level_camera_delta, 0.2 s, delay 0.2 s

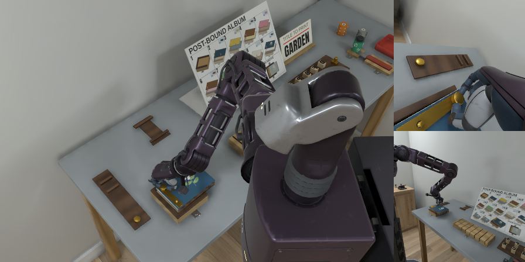R -102 1035 645, 0 100 0, -95 0 32, 9, tips 14 24 90, 15 53 92, 6 38 52, -8 36 47, -18 35 43. Base. Camera 1895, 0 77 64, 100 0 0

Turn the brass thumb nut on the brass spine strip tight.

R499499499501433500508t500494501i499507500m500498507r500498505l500498504 B500500500
